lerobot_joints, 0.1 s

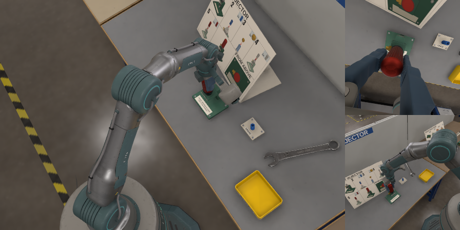R joints -38 42 91 0 47 -155, 505 371 173, -1 0 -100, 21 -98 0, 39. Torso joints 254. Base. Camera 347 -415 1680, -1 43 -90, 94 -31 -16
{"j1.pos": -37.9, "j2.pos": 42.4, "j3.pos": 91.3, "j4.pos": 0.4, "j5.pos": 46.6, "j6.pos": -154.8, "grip.pos": 43, "t1.pos": 254.2, "forward.pos": 0.0, "left.pos": 0.0, "turn_left.pos": 0.0}

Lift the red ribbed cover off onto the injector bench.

{"j1.pos": -37.9, "j2.pos": 42.1, "j3.pos": 91.5, "j4.pos": -0.2, "j5.pos": 46.0, "j6.pos": -159.0, "grip.pos": 32, "t1.pos": 254.2, "forward.pos": 0.1, "left.pos": 0.0, "turn_left.pos": 0.0}
